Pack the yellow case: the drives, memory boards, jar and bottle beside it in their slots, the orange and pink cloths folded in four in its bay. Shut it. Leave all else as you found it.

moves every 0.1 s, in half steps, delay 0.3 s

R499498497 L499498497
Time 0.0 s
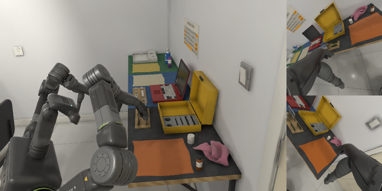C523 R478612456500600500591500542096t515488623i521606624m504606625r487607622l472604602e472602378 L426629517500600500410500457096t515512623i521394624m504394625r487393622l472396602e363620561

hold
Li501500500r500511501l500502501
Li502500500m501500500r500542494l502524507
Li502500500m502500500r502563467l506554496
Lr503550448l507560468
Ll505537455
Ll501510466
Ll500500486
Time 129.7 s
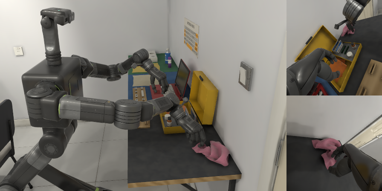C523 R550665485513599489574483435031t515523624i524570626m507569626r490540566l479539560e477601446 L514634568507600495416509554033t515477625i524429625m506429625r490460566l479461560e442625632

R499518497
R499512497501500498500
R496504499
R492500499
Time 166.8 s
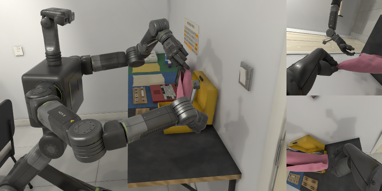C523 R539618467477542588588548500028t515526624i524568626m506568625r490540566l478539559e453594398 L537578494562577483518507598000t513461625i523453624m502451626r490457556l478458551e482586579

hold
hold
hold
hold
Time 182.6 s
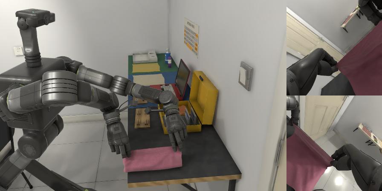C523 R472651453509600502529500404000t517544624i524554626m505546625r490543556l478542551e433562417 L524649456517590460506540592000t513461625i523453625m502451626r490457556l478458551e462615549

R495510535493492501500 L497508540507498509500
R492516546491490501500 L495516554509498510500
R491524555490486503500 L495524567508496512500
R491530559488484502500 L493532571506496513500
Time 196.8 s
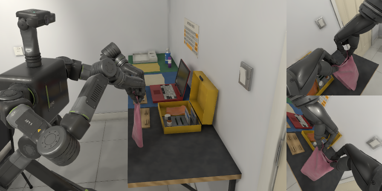C523 R486605485515598515585479549000t514539625i524549625m509551627r490543556l478542551e429602403 L485604503510595471409521536000t515461625i526451625m504450626r490457556l478459551e462618582

hold
hold
hold
L495498502
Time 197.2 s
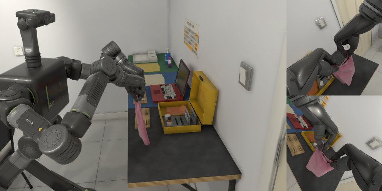C523 R486604485515598515585479549000t514539625i524549625m509551627r490543556l478542551e430601404 L486604503510595471409520536000t515461625i526451625m504450626r490457556l478459551e463616584

R496498500
hold
hold
hold
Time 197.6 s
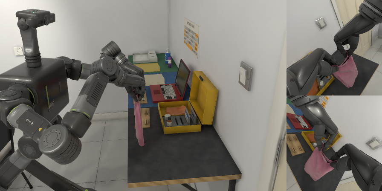C523 R486604485516598515585479549000t514539625i524549625m509551627r490543556l478542551e430601404 L485604503510595471409521536000t515461625i526451625m504450626r490457556l478459551e463616584

B501500501
B508501507
B522503518
B536506529
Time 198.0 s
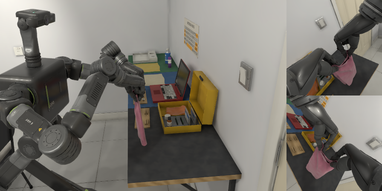C523 R486604485516598515585479549000t514539625i524549625m509551627r490543556l478542551e430601404 L485604503510595471409520536000t515461625i526451625m504450626r490457556l478459551e463616584

B544507535
B542506534
B533505527
Rt503522492 B516503514
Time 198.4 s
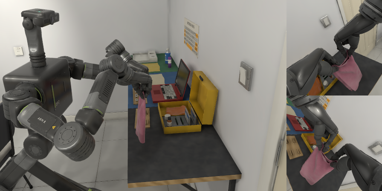C523 R496604492515598516582479554000t514539625i524549625m509551627r490543556l478542551e442601407 L494603509512595472407521531000t515461625i526451625m504450626r490457556l478459551e467616588

hold
hold
hold
hold
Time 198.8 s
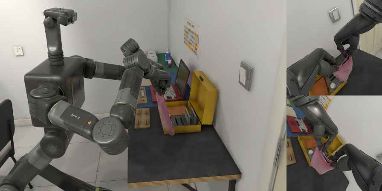C523 R512605501513598516578480559000t514539625i524549625m509551627r490543556l478542551e464601413 L509605518513595473405520525000t515461625i526451625m504450626r490457556l478459551e475616595

hold
hold
R497496501
hold
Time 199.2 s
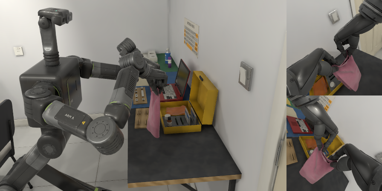C523 R509604500514598517578479559000t514539625i524549625m509551627r490543556l478542551e463601412 L506604518514595473405521525000t515461625i526451625m504450626r490457556l478459551e474616595

hold
hold
hold
hold
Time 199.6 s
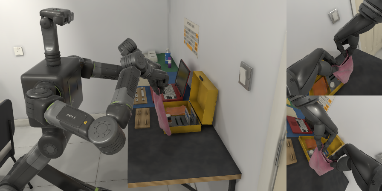C523 R510604500514598517578479559000t514539625i524549625m509551627r490543556l478542551e463601413 L506604518514595473405521525000t515461625i526451625m504450626r490457556l478459551e474616595

R497498501
hold
hold
hold
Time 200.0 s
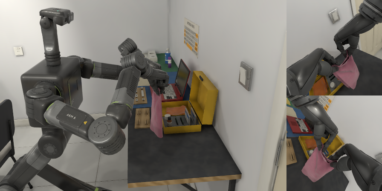C523 R510604500514598517578479559000t514539625i524549625m509551627r490543556l478542551e463601413 L507604518513595473405520525000t515461625i526451625m504450626r490457556l478459551e474616595

hold
hold
hold
hold
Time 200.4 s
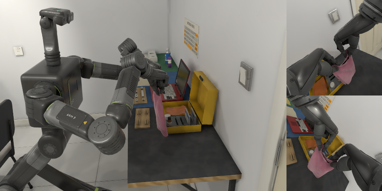C523 R510604500514598517578479559000t514539625i524549625m509551627r490543556l478542551e463601413 L506604518514595473405520525000t515461625i526451625m504450626r490457556l478459551e474616595

hold
hold
hold
hold
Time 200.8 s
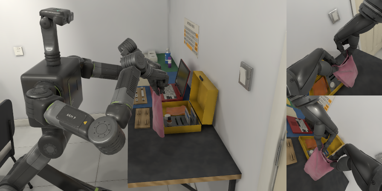C523 R510604500514598517578479559000t514539625i524549625m509551627r490543556l478542551e463601413 L507604518513595473405520525000t515461625i526451625m504450626r490457556l478459551e474616595

hold
hold
hold
hold
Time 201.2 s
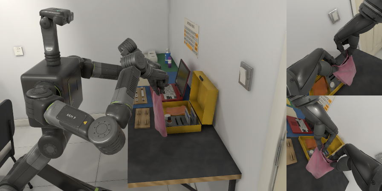C523 R510604500514598517578479559000t514539625i524549625m509551627r490543556l478542551e463601413 L507604518513595473405520525000t515461625i526451625m504450626r490457556l478459551e474616595

hold
hold
hold
hold
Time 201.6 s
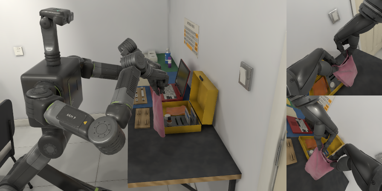C523 R510604500514598517578479559000t514539625i524549625m509551627r490543556l478542551e463601413 L507604518513595473405520525000t515461625i526451625m504450626r490457556l478459551e474616595

hold
hold
hold
hold
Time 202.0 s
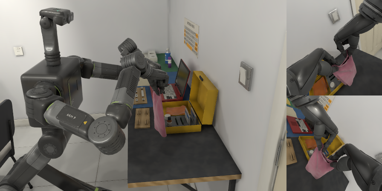C523 R510604500514598517578479559000t514539625i524549625m509551627r490543556l478542551e463601413 L507604518513595473405520525000t515461625i526451625m504450626r490457556l478459551e474616595

hold
hold
hold
hold
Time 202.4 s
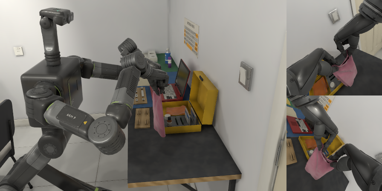C523 R510604500514598517578479559000t514539625i524549625m509551627r490543556l478542551e463601413 L507604518513595473405520525000t515461625i526451625m504450626r490457556l478459551e474616595

hold
hold
hold
hold
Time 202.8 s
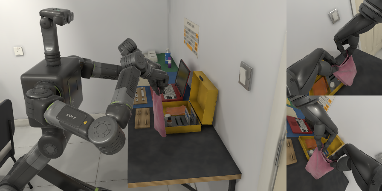C523 R510604500514598517578479559000t514539625i524549625m509551627r490543556l478542551e463601413 L507604518513595473405520525000t515461625i526451625m504450626r490457556l478459551e474616595

hold
hold
hold
R497498514 L497498514
